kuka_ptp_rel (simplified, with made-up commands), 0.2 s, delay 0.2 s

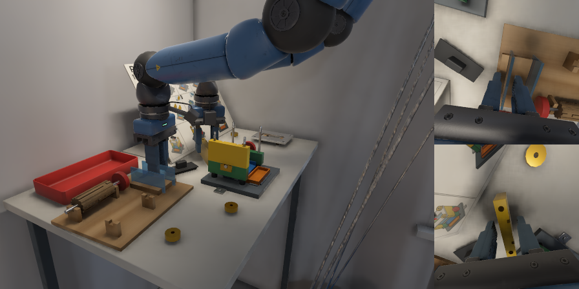R joints -22 22 56 0 -77 -113, 518 -42 39, 0 0 -100, -71 -71 0, 36. L joints -8 19 61 0 -80 11, 537 151 46, 0 0 -100, -5 100 0, 22. Torso joints 808. Base. Camera 129 626 326, 44 -83 -34, -88 -47 2

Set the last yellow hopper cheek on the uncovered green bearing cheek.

R: GRIP(7.0)
L: GRIP(0.0)
